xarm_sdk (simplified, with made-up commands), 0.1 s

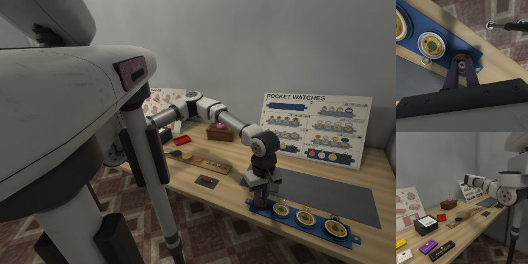R 156 -483 34, 0 0 -100, -18 98 0, 15. Base. Camera -292 -298 548, 89 1 -45, -5 -99 -11
arm.set_servo_cartesian([155.5, -482.7, 33.6, 179.9, 0.0, -169.5])
arm.set_gripper_position(116)
base.move(0.0, 0.0, 0.0)

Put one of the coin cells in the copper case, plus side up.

arm.set_servo_cartesian([155.6, -482.7, 33.6, 180.0, 0.0, -169.5])
arm.set_gripper_position(232)
base.move(-0.1, -0.1, 0.0)
